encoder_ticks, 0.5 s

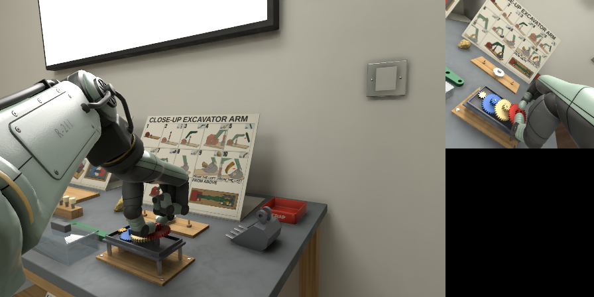R joints -50 -12 117 -27 -74 42, 399 263 68, 7 1 -100, 99 14 7, 1, tips 23 40 128, 25 68 130, 8 53 80, -13 49 71. Torso joints 730. Base. Camera 117 -130 280, 76 64 -14, 64 -77 -3
1476,1909,3378,1741,1208,2530,1,23,40,128,25,68,130,8,53,80,-13,49,71,730,0,0,2048

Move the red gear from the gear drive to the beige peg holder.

1516,2002,3362,1766,1153,2457,0,23,46,126,26,61,127,8,54,76,-13,51,67,730,0,0,2048
